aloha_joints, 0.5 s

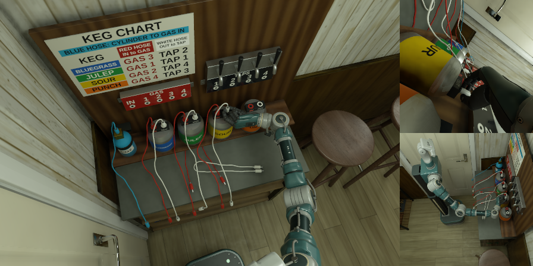R joints 36 33 -10 54 -63 70 6, 702 -267 1024, 93 34 -11, -34 94 0, 11, tips 15 34 123, 23 60 125, 6 60 124, -10 43 56, -22 42 51. Torso joints 795. Base. Camera 185 48 2057, 40 -14 -91, -34 -94 0
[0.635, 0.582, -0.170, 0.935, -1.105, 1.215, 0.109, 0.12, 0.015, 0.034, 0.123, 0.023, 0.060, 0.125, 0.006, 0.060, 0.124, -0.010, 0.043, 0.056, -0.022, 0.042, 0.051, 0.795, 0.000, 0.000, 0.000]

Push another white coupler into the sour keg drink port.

[0.694, 0.621, -0.239, 0.935, -1.131, 1.242, 0.314, 0.16, 0.015, 0.032, 0.123, 0.023, 0.063, 0.125, 0.006, 0.062, 0.124, -0.010, 0.043, 0.056, -0.022, 0.042, 0.051, 0.795, 0.000, 0.000, 0.000]
